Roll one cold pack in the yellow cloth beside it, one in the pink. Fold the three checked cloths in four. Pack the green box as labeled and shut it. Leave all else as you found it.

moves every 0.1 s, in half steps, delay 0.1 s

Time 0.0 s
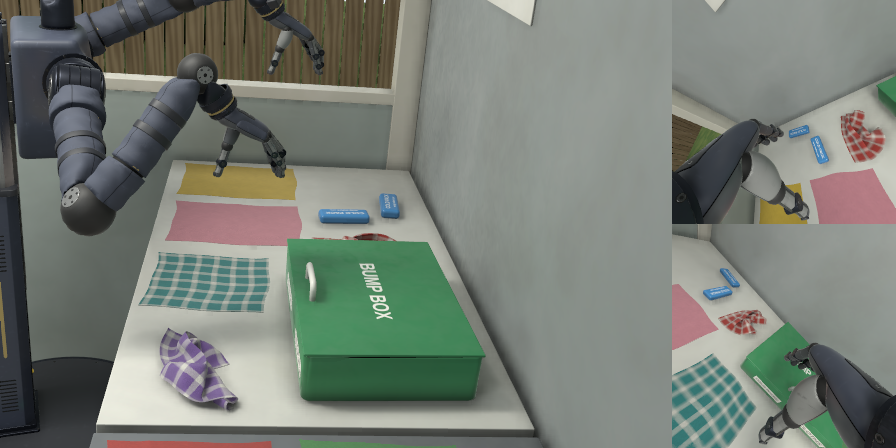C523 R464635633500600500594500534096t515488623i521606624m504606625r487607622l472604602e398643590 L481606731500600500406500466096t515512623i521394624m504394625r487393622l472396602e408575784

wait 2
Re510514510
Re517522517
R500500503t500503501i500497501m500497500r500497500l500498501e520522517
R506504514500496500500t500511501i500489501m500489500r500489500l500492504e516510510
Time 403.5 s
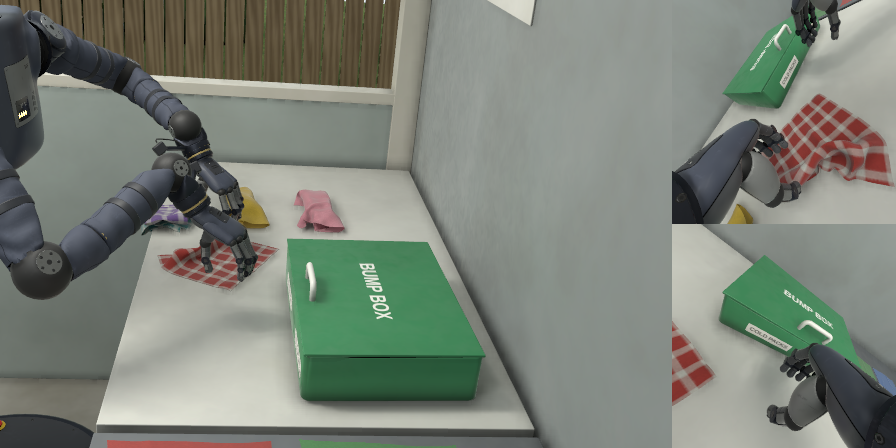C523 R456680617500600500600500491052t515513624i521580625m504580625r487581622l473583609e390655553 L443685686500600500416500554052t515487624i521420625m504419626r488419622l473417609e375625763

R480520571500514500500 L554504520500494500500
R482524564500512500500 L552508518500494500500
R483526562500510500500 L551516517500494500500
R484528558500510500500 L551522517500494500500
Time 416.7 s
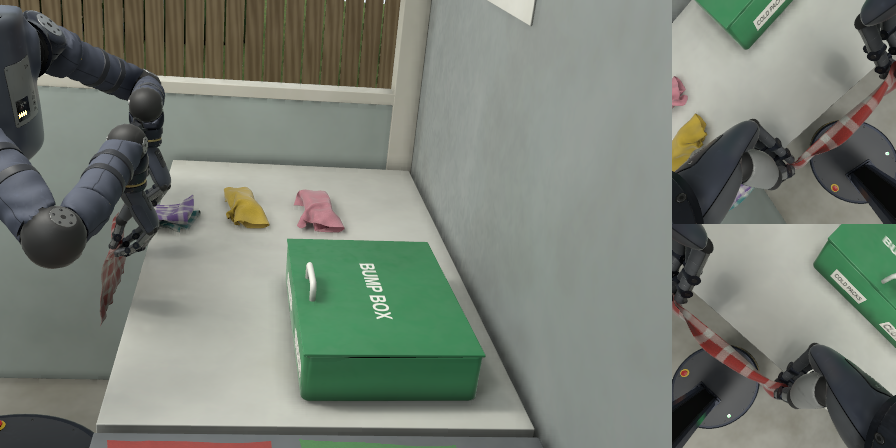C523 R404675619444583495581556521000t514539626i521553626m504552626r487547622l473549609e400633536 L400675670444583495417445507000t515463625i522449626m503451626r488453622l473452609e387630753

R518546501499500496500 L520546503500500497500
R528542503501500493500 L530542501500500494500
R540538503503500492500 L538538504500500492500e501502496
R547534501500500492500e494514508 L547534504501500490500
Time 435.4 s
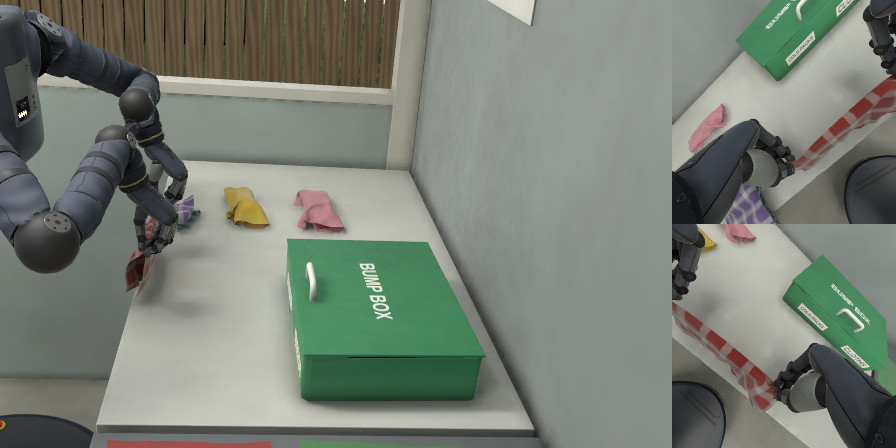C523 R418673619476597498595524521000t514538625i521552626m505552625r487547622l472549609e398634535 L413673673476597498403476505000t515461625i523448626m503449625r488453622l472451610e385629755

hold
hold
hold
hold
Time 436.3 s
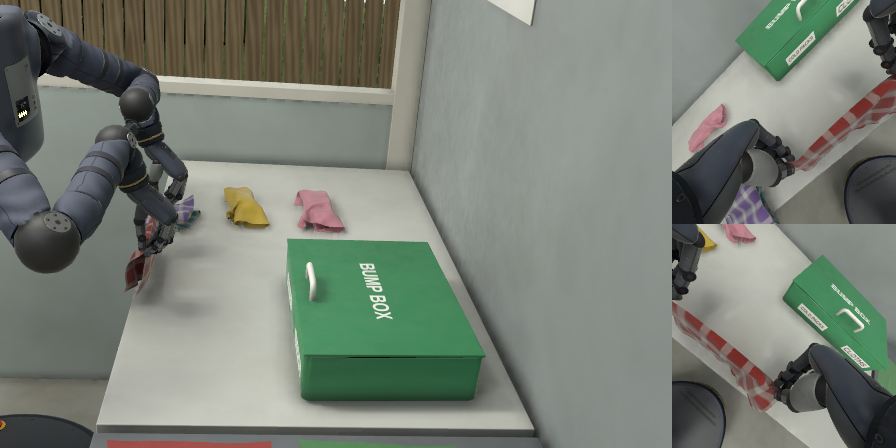C523 R418673619476597498595524521000t514538625i521552626m505552625r487547622l472549609e398634535 L413673673476597498403476505000t515461625i523448626m503449625r488453622l472451610e385629755

R506514500 L506512500
R510518501499498504500 L510516501500500503500
R513522501500498506500 L513522501500500506500
R517524500500500506500 L516526501499500507500
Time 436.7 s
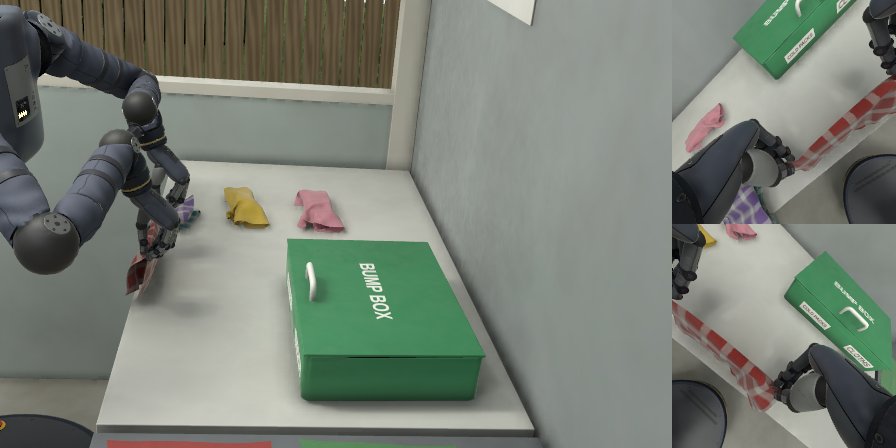C523 R419675619474596498594526521000t514538625i521552626m505552625r487547622l472549609e398635535 L415675673474597498403475505000t515461625i523448626m503449625r488453622l472451610e385630755

R523526500500502508500 L521528501499500510500
R528528503499500513500 L528528503500500511500
R535530504499500513500e513496513 L534528503499500513500
R540530503499500513500 L538530504499500513500
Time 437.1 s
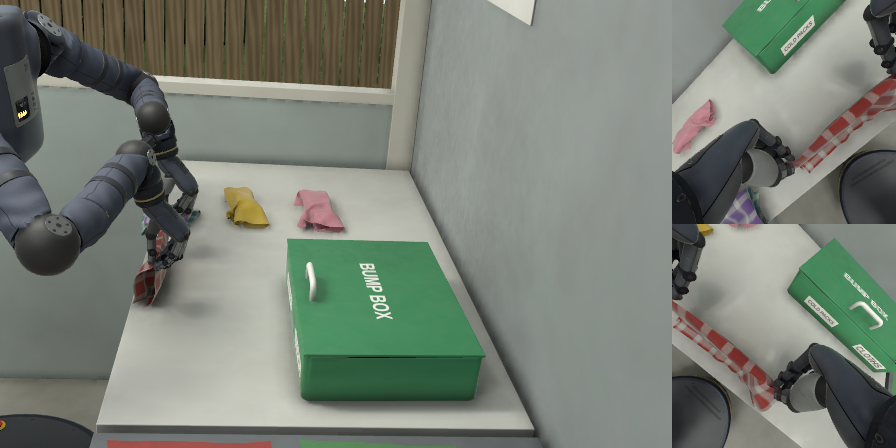C523 R423681619467594497592533521000t514538625i521552626m505552625r487547622l472549609e398636537 L419681674467595498406468505000t515461625i523448626m503449625r488453622l472451610e386631753

R538530501500500511500 L538530504499500513500
R535530501500500511500 L537528503499500513500
R535530501499500513500 L537528503499500513500
R537528503499500513500 L537530503499500513500
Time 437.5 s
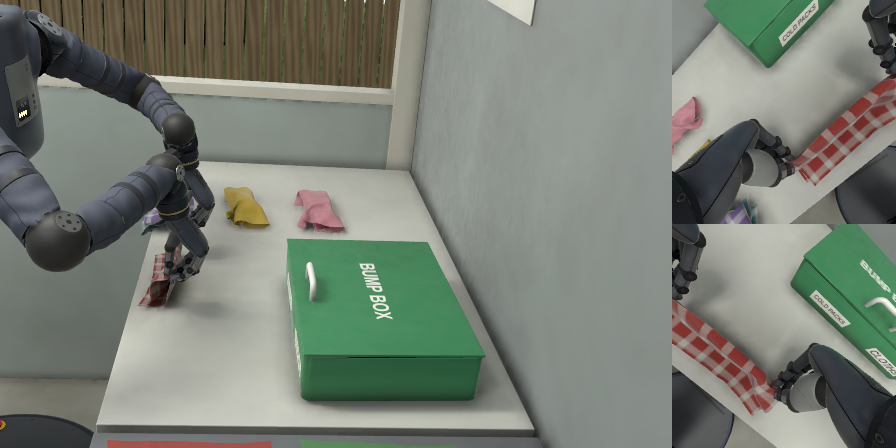C523 R431687620458591497589541521000t514538625i521552626m505552625r487547622l472549609e401636540 L426687674458591497409458505000t515461625i523448626m503449625r488453622l472451610e388632750

R538528504500500514500 L538530504499500513500
R537528503500500514500 L537528503499500513500
R534524503499500513500 L534524503499500513500e524500479
R531522503497500514500 L531522503500500514500
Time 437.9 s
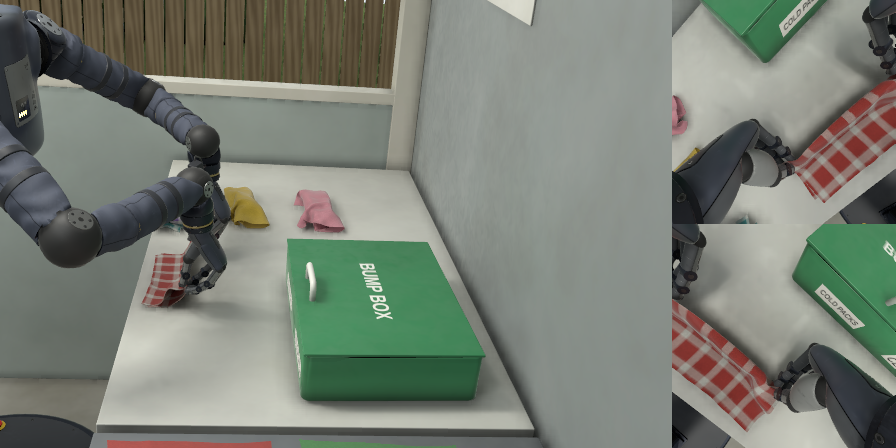C523 R439693621449586496584551521000t514538625i521552626m505552625r487547622l472549609e404637546 L434693675449586496414449506000t515461625i523448626m503449625r488453622l472451610e392634746

R531520503499500516500 L531520503499500516500
R530518501499500516500 L528518503499500516500
R527516501499500513500 L528514503499500513500
R524512501499500513500 L524512501499500513500
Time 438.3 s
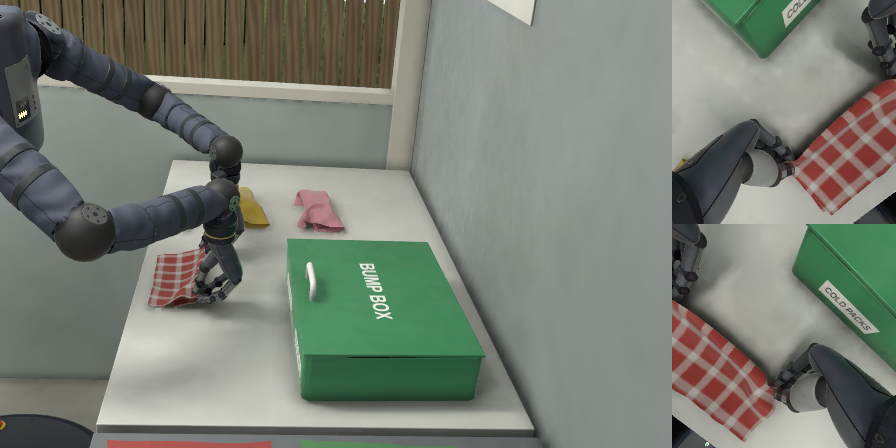C523 R445698621439579495577560520000t514538625i521552626m505552625r487547622l472549609e408637554 L440698675439579495421440507000t515461625i522448626m503449625r488453622l472451610e397634740

R517508500499500510500 L517510503499500510500
R511506500500500506500 L510506501500500506500
L506502500500500503500
hold
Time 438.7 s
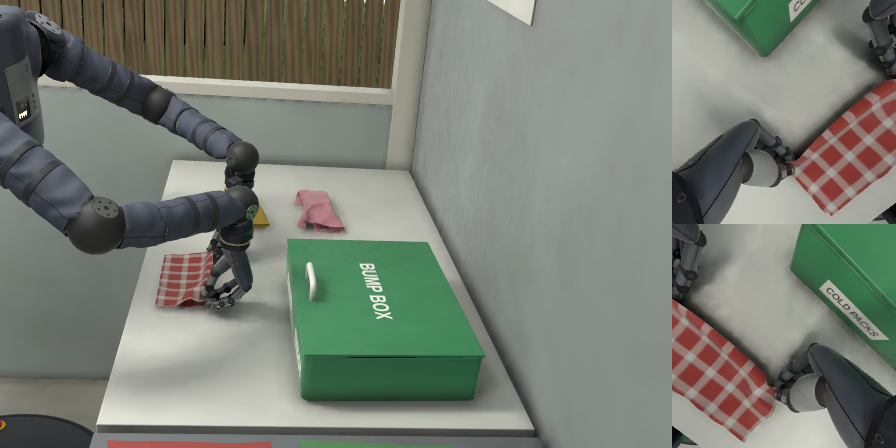C523 R449700622433574494572566520000t514538625i521552626m505552625r487547622l472549609e410637559 L444700676434575494425434507000t515461625i523448626m503449625r488453622l472451610e400635736

hold
R501500499
hold
hold
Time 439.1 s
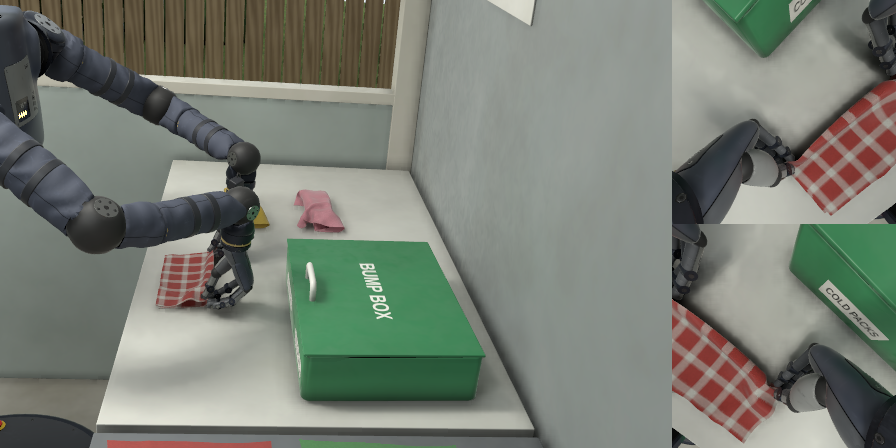C523 R449700621433574495572566520000t514538625i521552626m505552625r487547622l472549609e410637559 L444700676433574494426434507000t515461625i523448626m503449625r488453622l472451610e401635736

hold
R497498500t503520492i499489495m500496498r500502500l500501501 L499500501
Rt502509496i500498498m499502499r500508501l498507501 L499500501497498500500
R496498499t501496499i500510501m499509500r499517502l499514501 L499500501494498500500
R494498500t501491499i500510499m500511500r500512500l500514500 L501500501494498500500
R494498500t501489500i500510499m500510500r501508499 L500500500496498501500
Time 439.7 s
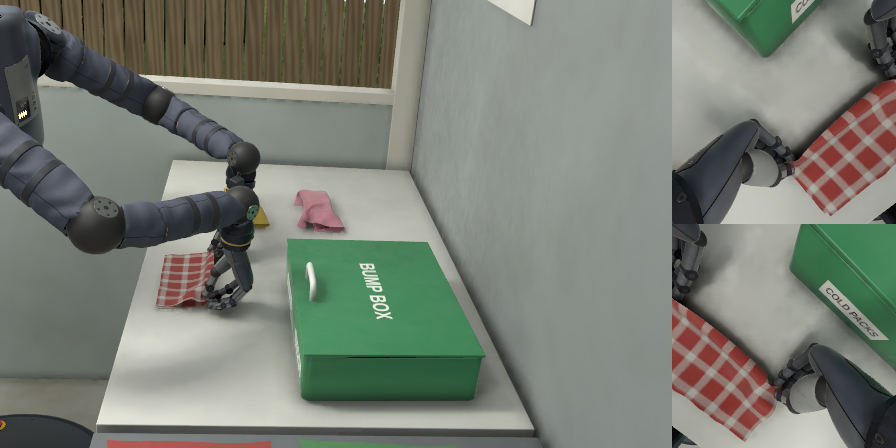C523 R449699622433574494572566520001t515539624i521555626m504555625r487554622l471556610e410637559 L444700676433574492425434508000t515461625i522448626m503449625r488453622l472451610e400635737

R494498500t500493500i500505499m500506500r501504499l501505499 L500500500496498501500
Ri500502500 L499500501494498500500
R497500500499500501500m500504501 L500500503494498500500
R497502503t500500501m500504502 L501500501494498500500
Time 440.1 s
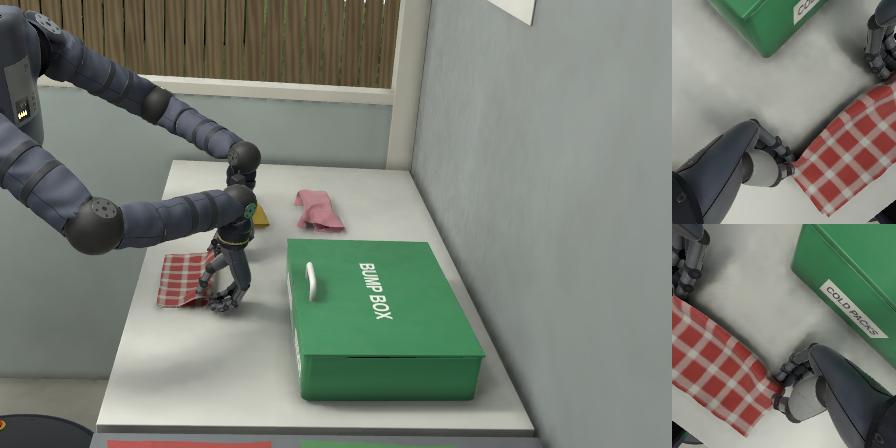C523 R448699622434575495573566520019t515530624i521564625m504562624r488563622l472566609e410637558 L444700676433574489426434509000t515461625i522448626m503449625r488453622l472451610e399636737

R497502506
R497502511t500505499i500497499m500501500r500495500l500495500 L500500500496500501500
R497502514t501512496i500493498m500498499l500494500 L500500500494498500500
R497502517t501513496r500495500 L499500501494498500500
